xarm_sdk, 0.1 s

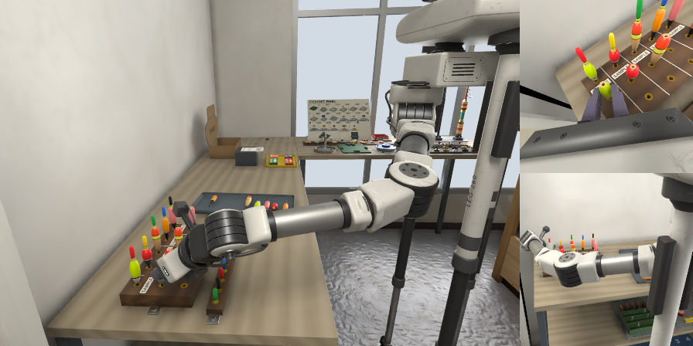R 877 350 71, 68 -39 -62, -51 -86 -1, 19. Base. Camera 657 866 457, 2 -95 -32, -100 -2 -2
arm.set_servo_cartesian([877.3, 350.3, 70.7, -179.2, -52.0, -31.0])
arm.set_gripper_position(145)
base.move(0.0, 0.0, 0.0)

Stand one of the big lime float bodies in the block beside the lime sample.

arm.set_servo_cartesian([877.3, 350.6, 70.7, -179.2, -51.9, -30.9])
arm.set_gripper_position(237)
base.move(-0.2, 0.1, 0.0)
